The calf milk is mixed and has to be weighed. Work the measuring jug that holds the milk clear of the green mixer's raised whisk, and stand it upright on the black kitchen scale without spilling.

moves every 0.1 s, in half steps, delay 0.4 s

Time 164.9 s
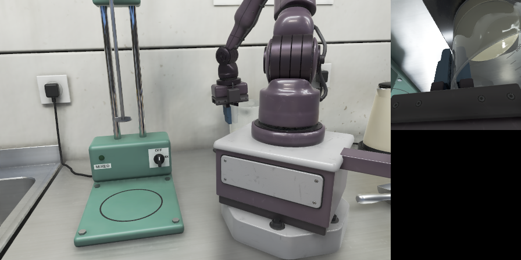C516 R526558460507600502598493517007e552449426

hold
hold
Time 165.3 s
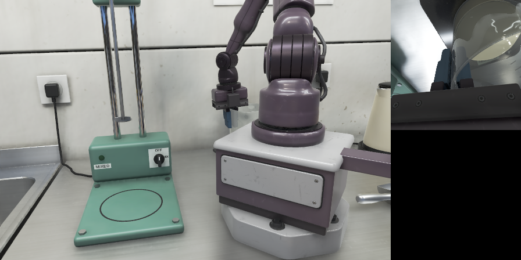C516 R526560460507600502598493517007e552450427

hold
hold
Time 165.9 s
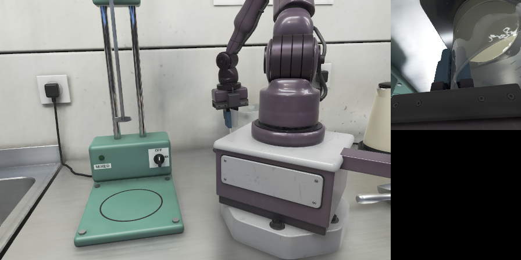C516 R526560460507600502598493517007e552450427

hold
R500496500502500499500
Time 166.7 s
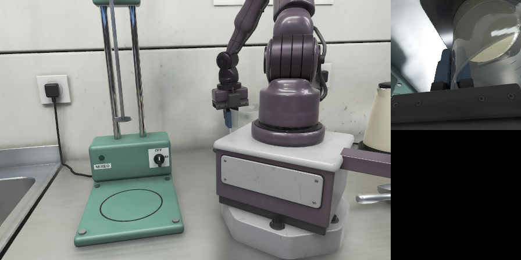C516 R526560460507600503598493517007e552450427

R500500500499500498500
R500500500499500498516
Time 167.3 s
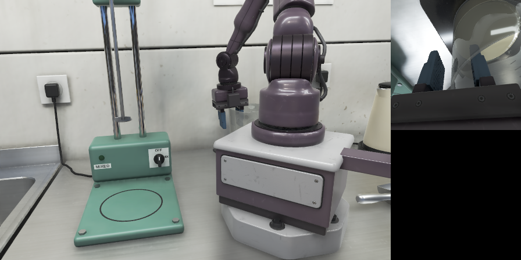C516 R526560460507600502598493517056e552450427

R479426498
R469416496498500501506
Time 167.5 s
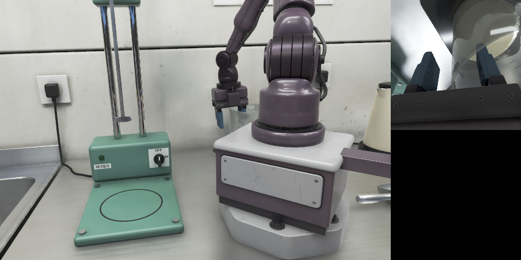C516 R526558460508600502598492517072e552449426

R463418494
R463430494
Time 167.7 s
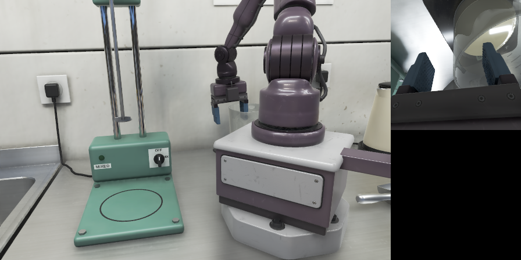C516 R525554460508600502598492517082e552448424

R470450495
R479470498
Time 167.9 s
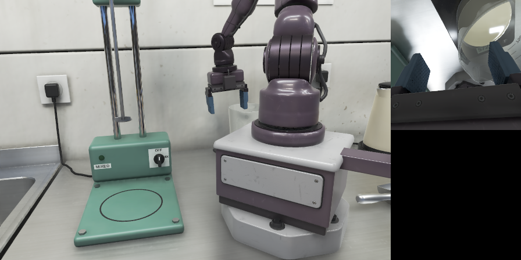C516 R521542459508600502598492517094e551442416

R487484497
hold
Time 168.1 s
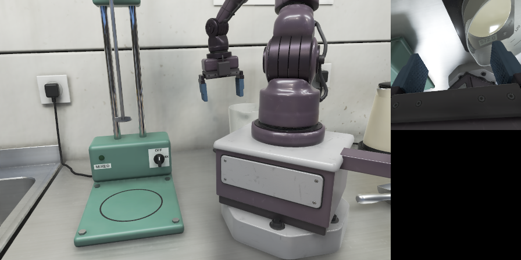C516 R518536459507600501598492517094e550441413

hold
hold
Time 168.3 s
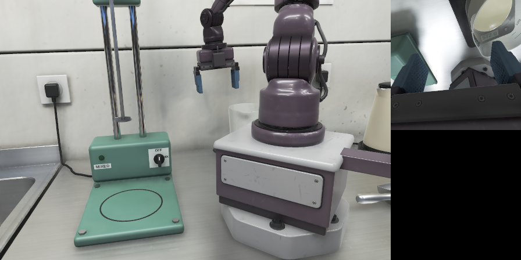C516 R515531458507600501598492517094e548439409

hold
hold
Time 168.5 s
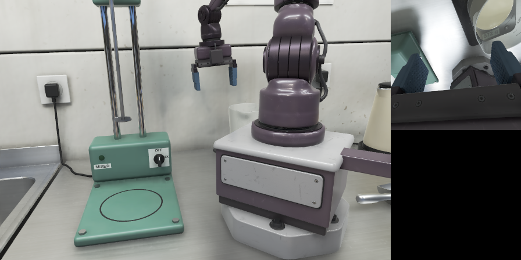C516 R514530458507600501598492517094e548438409

hold
hold
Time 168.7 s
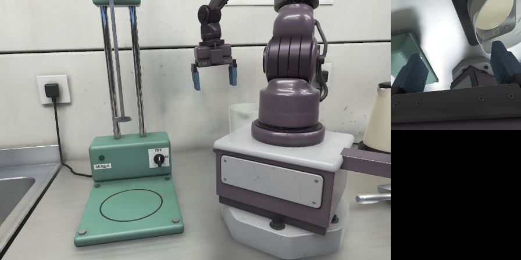C516 R514530458507600501598493517094e548439409

hold
hold
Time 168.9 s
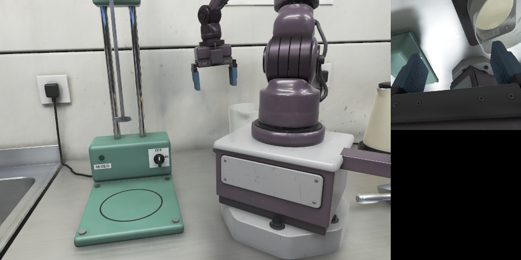C516 R514530458507600501598493517094e548439409

hold
hold
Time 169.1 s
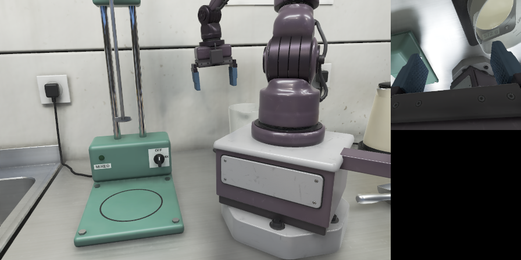C516 R514530458507600501598493517094e548439409

hold
hold
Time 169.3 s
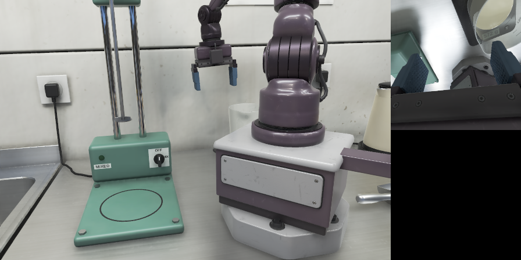C516 R514530458507600501598493517094e548439409

hold
hold
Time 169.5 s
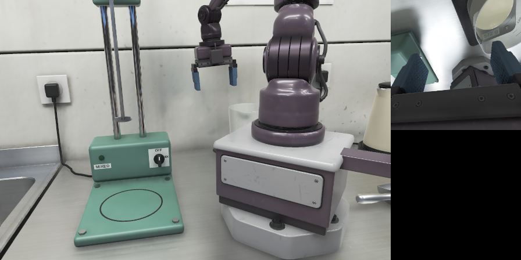C516 R514530458507600501598493517094e548439409

hold
hold
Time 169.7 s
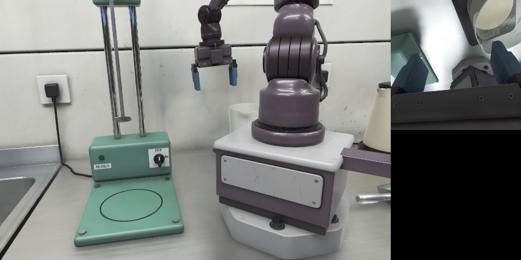C516 R514530458507600501598493517094e548439409

hold
hold
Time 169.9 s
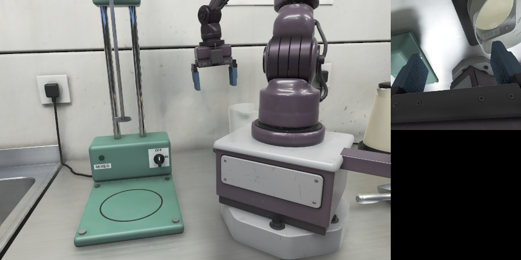C516 R514530458507600501598493517094e548439409

done
